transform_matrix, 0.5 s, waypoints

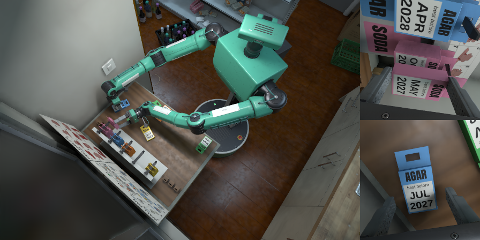R 748 -367 72, 0 0 -100, 3 100 0, 76. L 807 -181 173, 100 -2 -1, 1 0 100, 84. Base. Camera 745 407 1441, -20 -30 -93, -85 53 1
right matrix: -1.000 0.025 0.001 0.748 0.025 1.000 0.002 -0.367 -0.001 0.002 -1.000 0.072; gripper: 0.076
left matrix: 0.025 0.007 1.000 0.807 1.000 -0.003 -0.025 -0.181 0.002 1.000 -0.007 0.173; gripper: 0.084
base: 0.000 0.000 0.000

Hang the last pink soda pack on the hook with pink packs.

right matrix: -1.000 0.025 0.001 0.748 0.025 1.000 0.002 -0.367 -0.001 0.002 -1.000 0.073
left matrix: 0.015 0.003 1.000 0.829 1.000 -0.003 -0.015 -0.174 0.003 1.000 -0.003 0.165; gripper: 0.098
